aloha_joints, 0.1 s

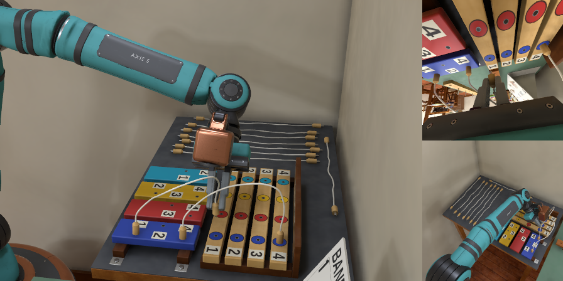R joints 41 10 98 -45 77 102, 477 -564 105, -45 -52 -73, 76 -65 0, 13. Base. Camera 45 -1278 642, 46 78 -43, 86 -51 0
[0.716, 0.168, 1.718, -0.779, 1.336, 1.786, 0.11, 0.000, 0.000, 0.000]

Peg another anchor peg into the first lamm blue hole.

[0.721, 0.180, 1.761, -0.839, 1.292, 1.821, 0.00, 0.000, 0.000, 0.000]
